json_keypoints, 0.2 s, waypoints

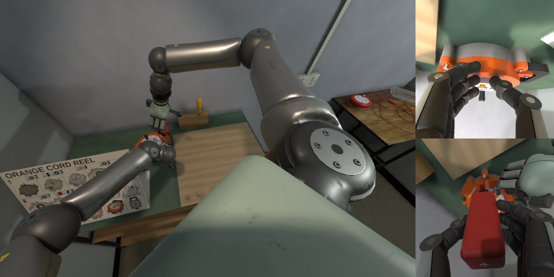R 607 -252 1022, 23 14 -96, -57 82 -2, 36, tips 0 -27 145, 23 25 145, 0 26 146, -23 18 146. L 595 -183 873, 68 -7 -73, 10 100 0, 13, tips 0 16 145, 23 -15 147, 0 -15 147, -23 -15 147. Base. Head -46 52. Camera 105 -55 1539, 43 -44 -79, -72 -70 0
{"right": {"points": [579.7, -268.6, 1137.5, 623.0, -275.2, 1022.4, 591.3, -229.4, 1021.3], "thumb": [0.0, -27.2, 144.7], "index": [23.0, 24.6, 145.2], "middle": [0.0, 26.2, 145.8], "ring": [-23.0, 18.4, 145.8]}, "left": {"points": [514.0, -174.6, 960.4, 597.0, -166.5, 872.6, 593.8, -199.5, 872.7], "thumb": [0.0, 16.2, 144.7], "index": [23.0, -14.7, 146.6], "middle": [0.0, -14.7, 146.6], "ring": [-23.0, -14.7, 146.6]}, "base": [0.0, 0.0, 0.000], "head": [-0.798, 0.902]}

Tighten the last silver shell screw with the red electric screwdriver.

{"right": {"points": [580.2, -269.6, 1135.5, 618.7, -269.8, 1020.0, 595.7, -236.3, 1019.4], "thumb": [0.0, 5.1, 130.9], "index": [23.0, 3.4, 138.2], "middle": [0.0, 6.5, 140.3], "ring": [-23.0, 10.9, 143.4]}, "left": {"points": [515.6, -172.9, 950.4, 597.5, -163.8, 861.2, 593.8, -201.0, 861.8], "thumb": [0.0, 19.7, 146.7], "index": [23.0, -15.4, 146.6], "middle": [0.0, -15.4, 146.6], "ring": [-23.0, -15.4, 146.6]}, "base": [0.1, 0.1, 0.000]}
